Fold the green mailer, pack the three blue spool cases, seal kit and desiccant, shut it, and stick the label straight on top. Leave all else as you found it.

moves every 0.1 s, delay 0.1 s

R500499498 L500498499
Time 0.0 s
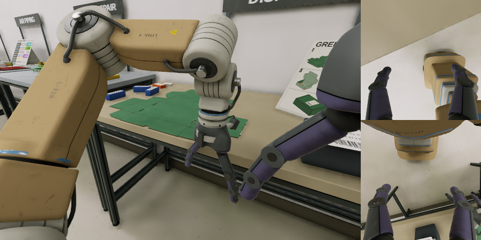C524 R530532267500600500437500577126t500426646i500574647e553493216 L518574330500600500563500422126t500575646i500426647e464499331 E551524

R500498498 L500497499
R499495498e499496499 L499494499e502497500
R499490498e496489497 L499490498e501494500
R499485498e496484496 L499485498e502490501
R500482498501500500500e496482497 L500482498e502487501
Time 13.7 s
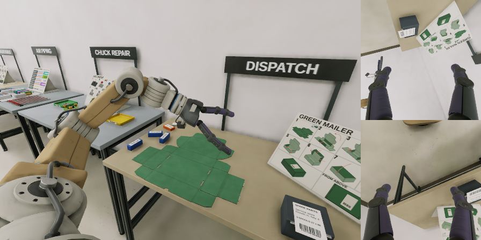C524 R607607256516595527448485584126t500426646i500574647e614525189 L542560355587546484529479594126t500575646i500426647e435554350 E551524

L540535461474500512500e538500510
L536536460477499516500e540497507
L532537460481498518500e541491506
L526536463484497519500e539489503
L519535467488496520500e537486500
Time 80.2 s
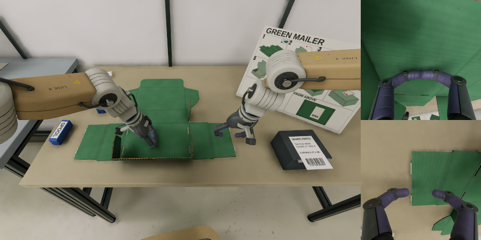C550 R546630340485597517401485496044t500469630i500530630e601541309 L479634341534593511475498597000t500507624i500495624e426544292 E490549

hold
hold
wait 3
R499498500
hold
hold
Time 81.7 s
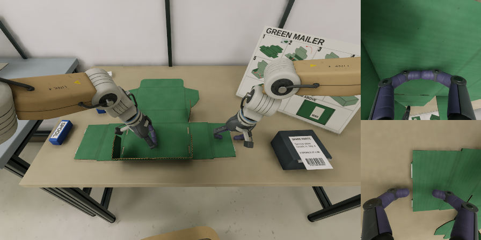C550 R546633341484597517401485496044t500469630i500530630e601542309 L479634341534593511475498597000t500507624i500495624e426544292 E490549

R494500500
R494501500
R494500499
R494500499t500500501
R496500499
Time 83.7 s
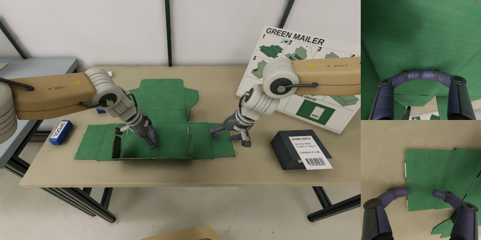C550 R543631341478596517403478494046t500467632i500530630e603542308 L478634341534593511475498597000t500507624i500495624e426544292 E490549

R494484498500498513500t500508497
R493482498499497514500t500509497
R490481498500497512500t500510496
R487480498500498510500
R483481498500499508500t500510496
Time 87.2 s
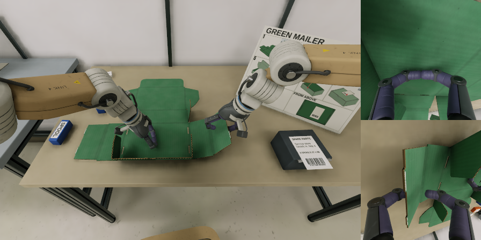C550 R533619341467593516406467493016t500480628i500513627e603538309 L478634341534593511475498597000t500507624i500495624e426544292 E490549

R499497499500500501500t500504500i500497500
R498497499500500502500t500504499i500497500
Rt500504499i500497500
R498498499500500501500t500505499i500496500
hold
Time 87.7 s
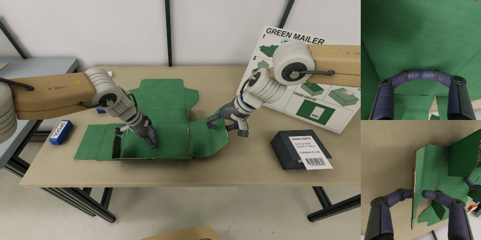C550 R533618341464592516407465493007t500485628i500508627e604539308 L478634341534593511475498597000t500507624i500495624e426544292 E490549

Rt500504500i500497500
Rt500504500i500497500
Rt500504500i500497500
R498498499t500504499i500497499
R494490499t500504499i500497499
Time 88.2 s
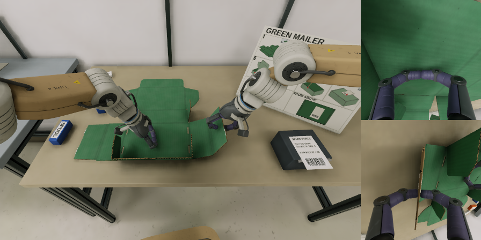C550 R533618341464592516407465493000t500489628i500505627e604539308 L478634341534593511475498597000t500507624i500495624e426544292 E490549

R487481499t500504499i500496499
R482477499500500496500t500504499
R479477499500501491500t500504499i500495498
R478482499500502487500t500505498i500494497e453475514
R478487499500503485500e445472511
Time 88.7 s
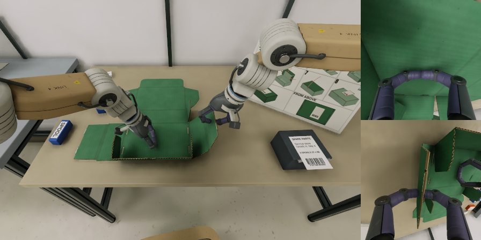C550 R524609341474595516403475494000t500490629i500505629e591530313 L478634341534593511475498597000t500507624i500495624e426544292 E490549

R479489499501503484500e440471506
R479491499501503485500e440476501
R478494499501502487500e444481497
R476496499501502491500e450487494
R473497499500501495500e457490492
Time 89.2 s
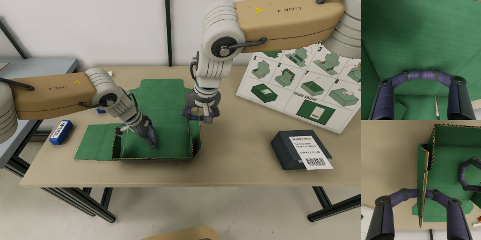C550 R514605341498599517400498499000t500490629i500506629e563518313 L479635341534593511475498597000t500507624i500495624e427544292 E490549

R474499499e467496493
R495500499501500501500i500492495e496499499
R520501500501500503500e527501505
R532502500500499506500e545501506
R531503500500498509500
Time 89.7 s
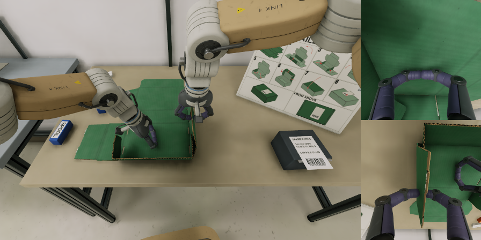C550 R515605341496598517400496498000t500490629i500505629e565517313 L479634341534593511475498597000t500507624i500495624e427544292 E490549

R525505500499498513500
R520506500499497515500
R520508500500497515500
R522512500500498514500
R525517500500498513500
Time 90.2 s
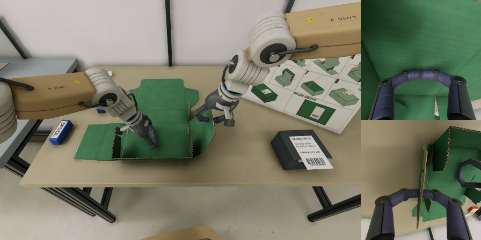C550 R526609341471594516404471494000t500490629i500505629e594524311 L479634341534593511475498597000t500507624i500495624e426544292 E490549

R526520500500498511500t500504499i500495497
R519513500t500501500i500498499
R509501499500499502500t500499500i500500499
R503492499t500497498i500502499
R503489499t500495499i500504499
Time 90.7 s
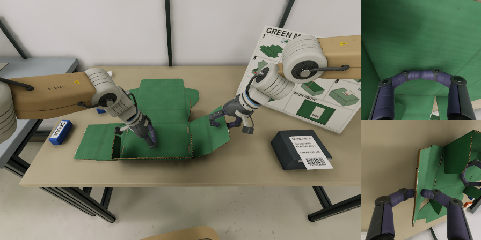C550 R534614341461591516408462492003t500488630i500507629e607530306 L479634341534593511475498597000t500507624i500495624e426544292 E490549

R504485499t500485500i500518501
R506481500t500483501i500521501
R509475500t500487501i500517501
R510471499
R507480499
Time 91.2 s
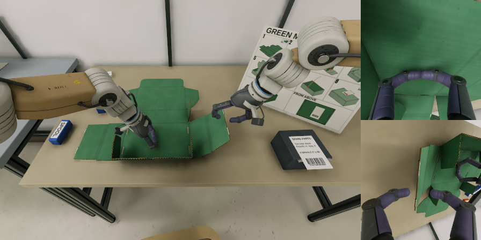C550 R539603341461591516408462492042t500469631i500528630e611525302 L478634341534593511475498597000t500507624i500495624e426544292 E490549

R502491499
Rt500501499
hold
R498499501t500502500i500496501
R484495511503502495500t500507500
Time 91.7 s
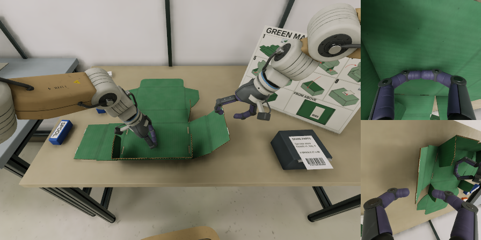C550 R539601341461591515408462492042t500470630i500529630e611524302 L478634341534593511475498597000t500507624i500495624e426544292 E490549

R467490523507503490500t500506500i500495500
R458489529509503487500i500495500
R459493530509504487500t500502500i500495500
R463502531510504489500t500502500i500496500
R467513531510503490500t500498500i500499500
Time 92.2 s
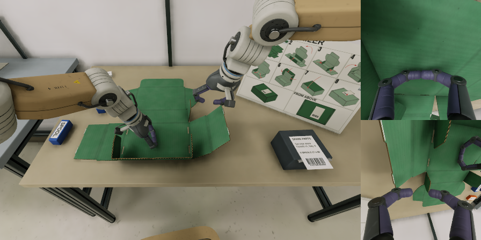C550 R521599356481594530402482494028t500477630i500521631e581518313 L479634341534593511475498597000t500507624i500495624e427544292 E490549

R474523531510503492500t500501499i500496498
R479530529509503494500t500503500i500499500e454520504
R485533523508502496500t500502499i500498499
R489532517506501497500t500502501i500501501
R493533511t500501500i500498500
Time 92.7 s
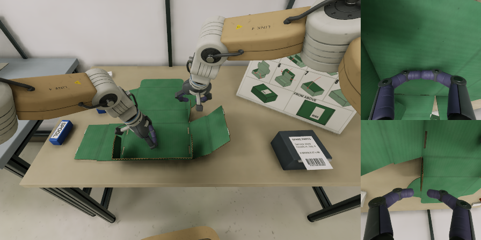C550 R512614371492591542400493496024t500478629i500519630e559529315 L479635341534593511475498597000t500507624i500495624e427544292 E490549

R497532507t500503499i500495498
R499521503502500500500t500501500i500501500
Ri500502501
R500500499t500499501
hold
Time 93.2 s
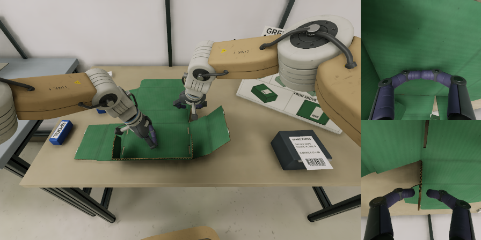C550 R511623373493590544400494496023t500480630i500519630e556536315 L479635341534593511475498597000t500507624i500495624e427544292 E490549

hold
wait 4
R500499499t500506500i500495500
hold
Rt500505500i500495500
Rt500503500i500495500
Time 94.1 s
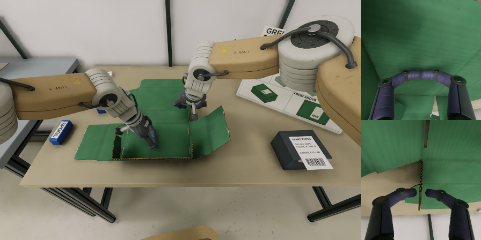C550 R511623373493590544400494496013t500485630i500515631e556536315 L479635341534593511475498597000t500507624i500495624e427544292 E490549

Rt500502500i500495500
R500499499t500503500i500495500
Rt500503500i500495500
Rt500504500i500495500
Rt500504500i500495500
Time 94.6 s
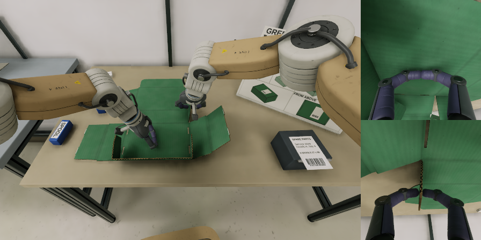C550 R511624373493590544400494496002t500489630i500508631e556536315 L479635341534593511475498597000t500507624i500495624e427544292 E490549

Rt500504500
Rt500501498i500496497
Rt500504496i500492494
Rt500506494i500488491
R500499499i500489493
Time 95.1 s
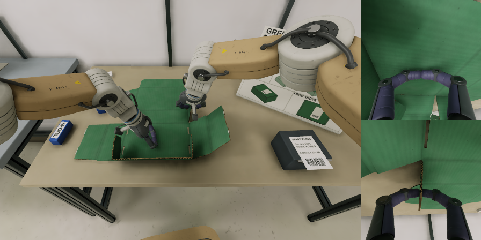C550 R511624373493590544400494496000t500491629i500506630e556536315 L479635341534593511475498597000t500507624i500495624e427544291 E490549

Rt500507496i500488493
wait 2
R500493490497500500500
R500489482495500500500
R499489477494500500500
R499492475494500500500
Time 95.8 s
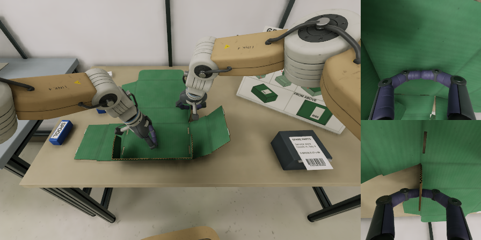C550 R511621367492592539400493497000t500491630i500506631e558533315 L479635341534593510475498597000t500507624i500494624e427544291 E490549

R499495473494500499500
R499499473494500499500e502496500
R499504473493500500500e502498500
R499507474493500500500e500501500
R499511475493500500500
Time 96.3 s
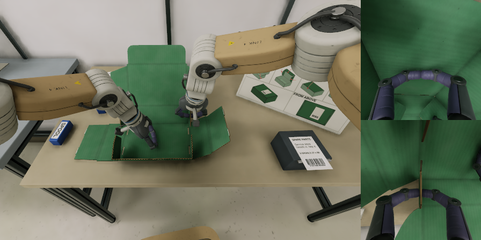C550 R510621355493595529400493497000t500491630i500505630e560531315 L479634341534593511475498597000t500507624i500494624e426544291 E490549

R499513478494500500500
R499509485
hold
R499501496
hold
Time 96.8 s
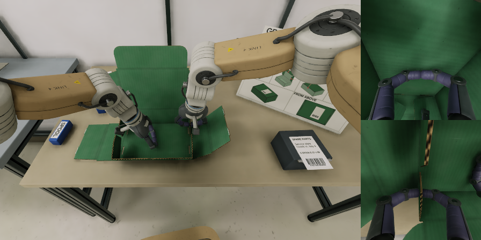C550 R510624349493597525400493498000t500491630i500505630e560532315 L479634341534593511475498597000t500507624i500494624e427544291 E490549

Rt500508494i500487491 Li500501503
R500503497t500513491i500481485
R500504497i500480485 Lt500500504
R500505498t500514491i500479485
R499505498
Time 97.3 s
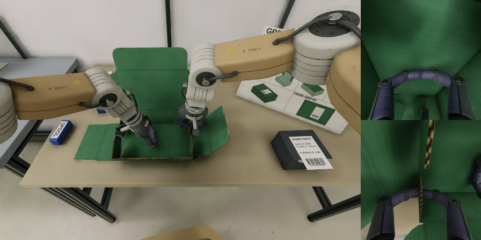C550 R510625349493597525400493498000t500491629i500506630e560533316 L479634341534593511475498597000t500507624i500494624e427544292 E490549

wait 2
R500503500
hold
L499510495
R500504500 L497492494t500507506i500494506
R500505500 L493471494499501499500t500518507i500481508
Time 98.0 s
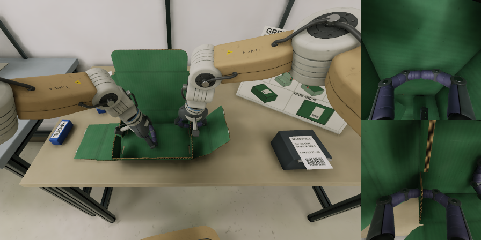C550 R510625349493597525400493498000t500491629i500506630e560533315 L478633340533594509476499597000t500509627i500493627e426543292 E490549

L488454495500503498500t500525506i500473507
R500503498 L481451492500505497500t500520503i500477504
R500504498 L473455490500507496500
R500505498 L467462490500509495500
L460469491500509492500t500505507i500487512
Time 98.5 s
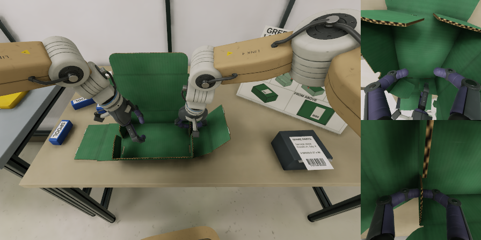C550 R510626349493597525400493498000t500491629i500506630e560534315 L467611336540592507485499599052t500535633i500466634e409529287 E490549

R500505498 L455479492500508490500t500513513i500487512
R500506498 L452493495499507488500i500490509
L450503497499506486500
L457513499500505486500
L468522501500503488500
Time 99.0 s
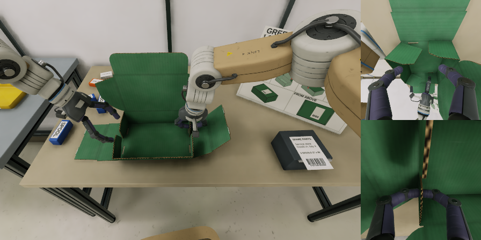C550 R510626349493597525400493498000t500491629i500506630e561534315 L444608335560580501497500600078t500547646i500453646e392532279 E490549

R501506498499499500500 L485534503500502492500t500501500
L498539504500501495500
L503526502
R501506498499500500500
hold
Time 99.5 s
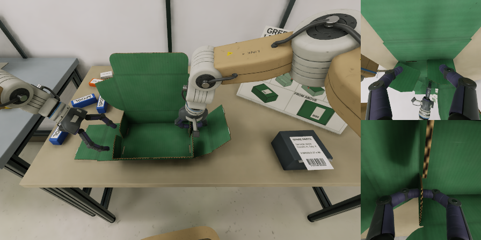C550 R510626349493597525400493498000t500491629i500506630e561534315 L440622336567575500499501600079t500548646i500453646e395543281 E490549

hold
L501499499500500500500
hold
Lt500503500i500497501
Lt500517499i500483500
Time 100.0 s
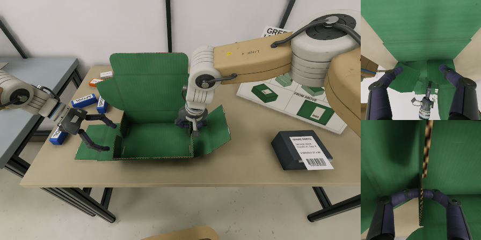C550 R510626349493597525400493498000t500491629i500506630e561534315 L440622336567575500499501600080t500549646i500452646e395543281 E490549

Lt500535493i500464494
Lt500544484i500457487
Lt500534482i500462482
Lt500519487
hold
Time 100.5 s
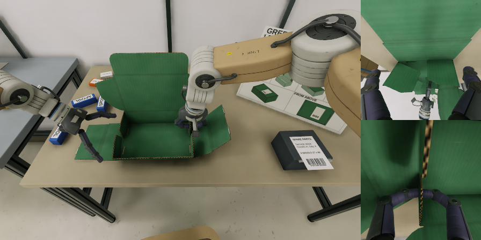C550 R510626349493597525400493498000t500491629i500506630e561534315 L440622336567575500499501600126t500596632i500401632e395543281 E490549

Lt500505495
Lt500501498
L502499498
R501506497 L502499497 B502501500
R501506495 L501498495 B504501499
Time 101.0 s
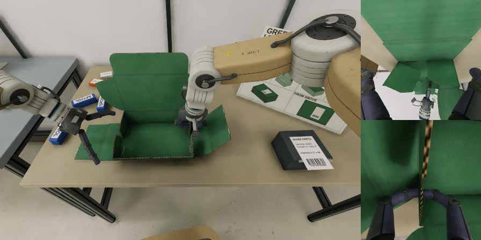C550 R510626349493597525400493498000t500491629i500506630e560534316 L440622336567575500499501600126t500601627i500398629e394543281 E490549

R501506493 L501499494500499500500 B505501498
R501506492499499500500 L502499492 B507501498
R502506490 L502498489 B509502498
R502506488 L503498488 B510502497
R502506487499499500500 L503499486500499500500 B512503497
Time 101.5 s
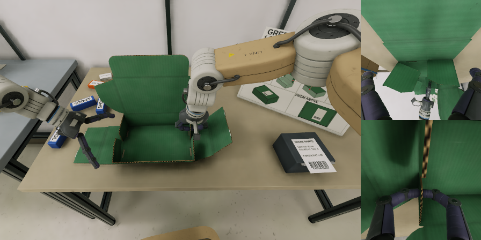C550 R511626345493597525400493497000t500491629i500506630e562534316 L441622331566575501498501600126t500601626i500398629e390543278 E490549

R503506486 L503499485 B513503497
R502506485499498500500 L502499484 B514503496
R502506484 L504498484 B515503496
R503506484 L504498483500499500500e489497490 B516503495
R502506484499499500500 L503499483 B516503495
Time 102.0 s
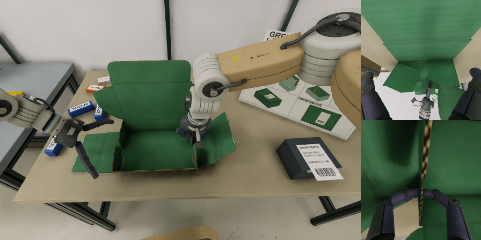C550 R512626338492597524400493495000t500491629i500506630e564533316 L442622323566575502497501600126t500601626i500398629e383542272 E490549

R503506483 L504498482500499500500 B516503496
R503506484499498500500 L504499482 B516503496
R503506484 L504499482500499499500 B516504495
R503506484e499502501 L504499483 B516504495
R503506485500499500500e499502501 L504498483500499500500 B515503496
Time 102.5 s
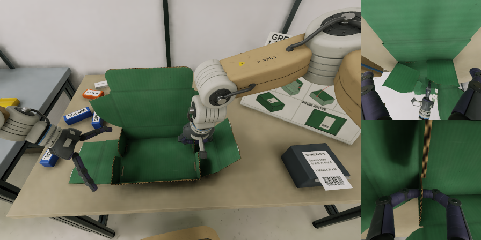C550 R513626330492597524400493494000t500491629i500506630e566533316 L444622315567574503495501600126t500601626i500398629e377542266 E490549

R502506486e499503501 L504498485 B514502496
R503506487499499500500 L504499486 B513502496
R503506488 L504499487 B512503497
R503506490499499500500 L502500488499499500500 B510503497
R502505491 L502499490 B509502497
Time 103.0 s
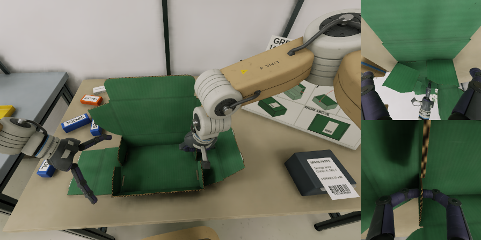C550 R515628324492597524400494493000t500491629i500506629e566534316 L445624308566575504493501600126t500601626i500398629e374543262 E490549

R501506492 L503498492 B508501498
R501506494499499500500 L503498494 B506501499
R501505496 L502499495 B504501499
hold
hold
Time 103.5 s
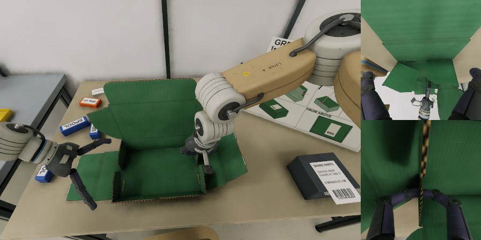C550 R515628322492597524401494492000t500491629i500506629e566534316 L446624305566575504493501600126t500601626i500398629e373543260 E490549

hold
E503502
E518514
E540531
E556543
E553541
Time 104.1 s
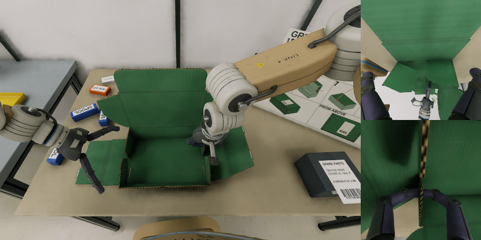C555 R526626321495597524400494505000t500491629i500506629e576532309 L455622313566575495506501600126t500601626i500398629e377541278 E497555

hold
hold
hold
hold
hold
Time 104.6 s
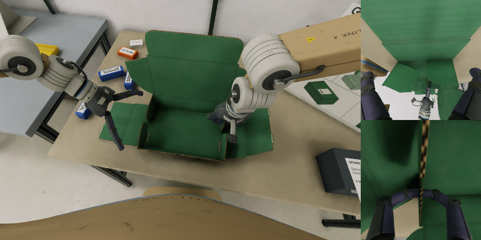C561 R537624318498597525402494517000t500491629i500506629e585530300 L466620319565575487518501598126t500601626i500398629e384540294 E504560

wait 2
L510503497500499494500
L520507496499499489500
L523509496499499487500
L523508496499499489500
L521506496499499492500
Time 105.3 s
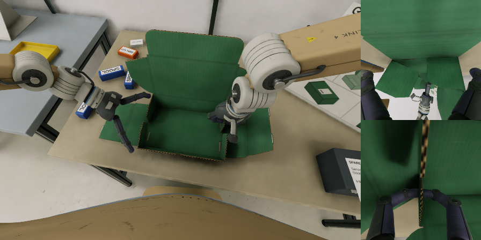C561 R537624318498597525402494517000t500491629i500506629e585530300 L474623318576563487517500599126t500601626i500398629e385548294 E504560

L518504498499499494500
L511500503
L504497507
L502495510
L501495510t500495504
